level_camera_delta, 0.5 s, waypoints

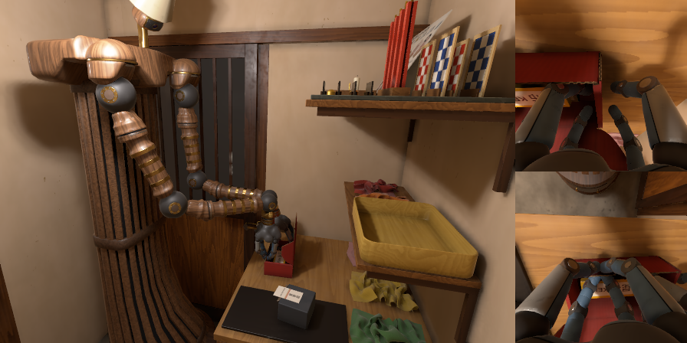R 62 746 1183, 1 100 5, 84 -4 54, 3, tips 0 -13 177, 12 -3 175, 1 9 178, -9 0 178. L 164 766 1310, 33 94 -7, -50 24 83, 55, tips 0 38 179, 33 -2 177, 0 -37 178, -35 0 178. Base. Camera 1624, 0 26 96, 100 -2 0

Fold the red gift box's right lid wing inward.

R499509500500499500497t499520487i475503482m499468477r532499476 L498498500500500500501t500500500i510503503m500499500r497500500 B500500500
